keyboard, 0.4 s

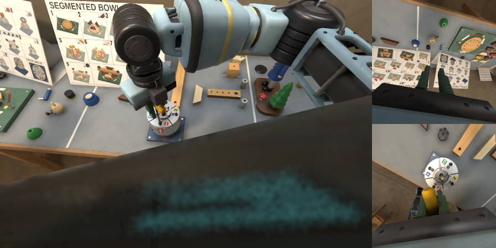R -79 367 253, 1 100 -1, 77 0 64, 18. L -477 227 245, -14 82 56, -98 -19 4, 21. Base. Head -15 60. Camera 542, 0 87 50, 100 0 0

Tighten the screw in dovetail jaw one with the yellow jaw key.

R> d2 s1 e47 x18
